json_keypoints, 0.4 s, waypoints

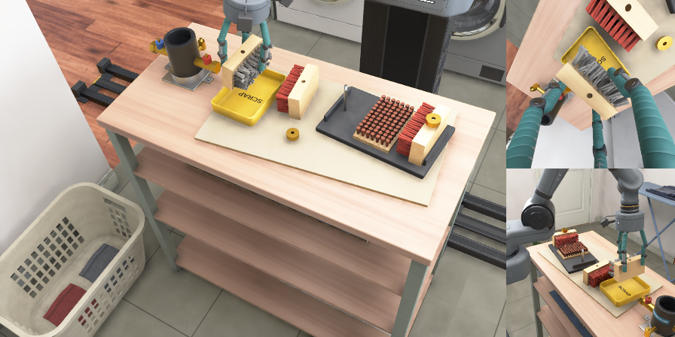R 479 -219 149, -1 -19 -98, 6 98 -19, 85. Base. Camera 1274 371 961, -49 -38 -78, -50 86 -10
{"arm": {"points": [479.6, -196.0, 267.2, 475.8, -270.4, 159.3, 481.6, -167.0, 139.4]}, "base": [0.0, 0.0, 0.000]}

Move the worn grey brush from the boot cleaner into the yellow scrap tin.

{"arm": {"points": [479.1, -204.1, 240.2, 475.5, -275.2, 131.4, 481.0, -177.3, 113.0]}, "base": [0.0, -0.3, 0.000]}
